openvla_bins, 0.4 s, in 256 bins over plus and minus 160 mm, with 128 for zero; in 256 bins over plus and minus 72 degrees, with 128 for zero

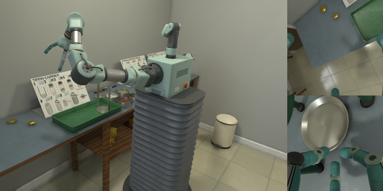R 101 -83 2244, -40 54 74, 59 77 -25, 22, tips 0 -19 147, 15 10 146, -17 10 147. L -453 -192 1190, -52 71 48, 57 -13 81, 142, tips 0 82 147, 71 -41 147, -71 -41 147. Base. Camera 1564, 7 -92 -38

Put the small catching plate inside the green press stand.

138 115 110 128 128 128 42 128 128 128 128 128 128 128 128 128 128 128 128 128 128 128 255 128 128 128 128 128 128 128 128 128 128 128 128
